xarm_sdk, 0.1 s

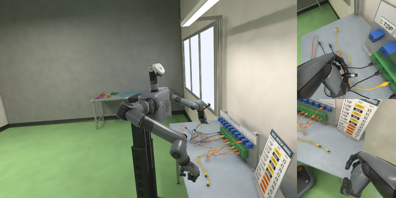R 423 -450 194, -38 17 -91, 89 34 -30, 12, tips 18 26 107, 26 66 109, 6 44 75, -13 40 67. L 368 447 168, 44 -32 -84, 40 -77 50, 0, tips 15 -34 107, 25 -56 109, 6 -45 63, -14 -43 57. Base. Camera 686 -1325 849, -46 86 -22, 89 45 -9
right.set_servo_cartesian([423.5, -450.1, 193.9, -161.5, -16.3, 105.3])
right.set_gripper_position(108)
right.move_thumb(17.6, 26.3, 107.5)
right.move_index(25.7, 66.3, 108.6)
right.move_middle(5.6, 43.6, 75.1)
right.move_ring(-13.1, 40.4, 66.9)
left.set_servo_cartesian([367.9, 446.9, 167.9, 149.0, -12.4, 34.7])
left.set_gripper_position(0)
left.move_thumb(14.9, -34.1, 107.1)
left.move_index(24.7, -55.8, 108.9)
left.move_middle(5.6, -44.9, 63.2)
left.move_ring(-13.5, -42.5, 56.6)
base.move(0.0, 0.0, 0.0)

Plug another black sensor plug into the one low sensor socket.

right.set_servo_cartesian([424.0, -449.8, 193.8, -161.4, -16.3, 105.3])
right.set_gripper_position(111)
right.move_thumb(17.5, 26.3, 107.4)
right.move_index(25.7, 66.7, 108.5)
right.move_middle(5.6, 43.7, 74.3)
right.move_ring(-13.1, 40.4, 67.6)
left.set_servo_cartesian([404.9, 477.7, 176.0, 146.7, -10.4, 46.7])
left.set_gripper_position(1)
left.move_thumb(18.4, -46.8, 101.2)
left.move_index(23.8, -44.0, 101.8)
left.move_middle(5.6, -44.9, 63.1)
left.move_ring(-13.3, -41.7, 57.1)
